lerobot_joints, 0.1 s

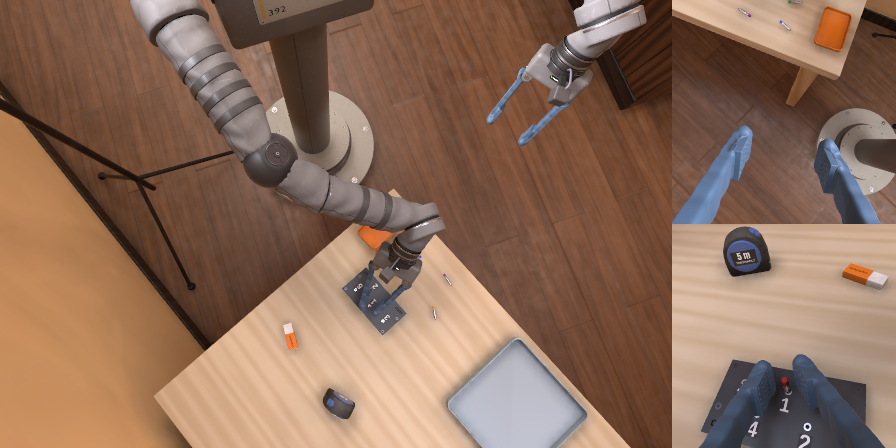R joints 77 -10 -111 48 78 -107 -28, 701 -44 46, 53 -58 -62, -73 -68 0, 18. L joints 42 78 -27 124 129 -102 18, 441 328 246, 24 -34 -91, -82 -57 0, 60. Camera 637 -111 1053, -14 5 -99, 32 95 0
{"right_j1.pos": 77.0, "right_j2.pos": -9.9, "right_j3.pos": -111.2, "right_j4.pos": 47.8, "right_j5.pos": 78.2, "right_j6.pos": -107.3, "right_j7.pos": -28.4, "right_grip.pos": 14, "left_j1.pos": 42.3, "left_j2.pos": 77.6, "left_j3.pos": -26.8, "left_j4.pos": 123.6, "left_j5.pos": 128.8, "left_j6.pos": -101.9, "left_j7.pos": 18.3, "left_grip.pos": 48}

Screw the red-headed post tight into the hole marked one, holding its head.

{"right_j1.pos": 77.5, "right_j2.pos": -8.6, "right_j3.pos": -111.5, "right_j4.pos": 50.4, "right_j5.pos": 77.2, "right_j6.pos": -106.3, "right_j7.pos": -29.0, "right_grip.pos": 15, "left_j1.pos": 42.3, "left_j2.pos": 77.6, "left_j3.pos": -26.7, "left_j4.pos": 123.5, "left_j5.pos": 128.8, "left_j6.pos": -101.8, "left_j7.pos": 18.2, "left_grip.pos": 48}
